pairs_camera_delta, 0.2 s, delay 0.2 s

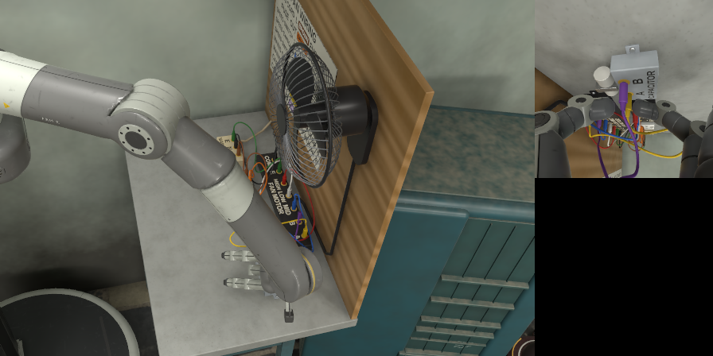R 32 211 1391, -7 12 99, -100 -3 -7, 20, tips 0 -23 157, 30 119 162, 0 20 160, -30 125 157. Base. Camera 1211, 7 -68 -73

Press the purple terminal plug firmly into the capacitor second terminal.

position x=+0 y=+0 z=+0 grip=-10 thumb thumb_x=+0 thumb_y=+5 thumb_z=+1 index index_x=+0 index_y=+5 index_z=-6 middle middle_x=+0 middle_y=-5 middle_z=+0 | base forward=+0 left=+0 turn_left=+0.0
